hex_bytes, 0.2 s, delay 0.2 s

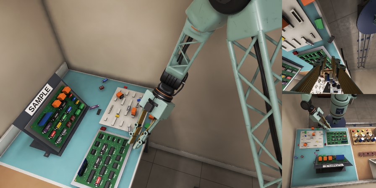R -32 844 417, -48 73 -50, 68 -5 -73, 23. Camera 907, -1 77 64, 100 1 0

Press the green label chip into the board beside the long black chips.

90E7E36FE9926798D4DE7
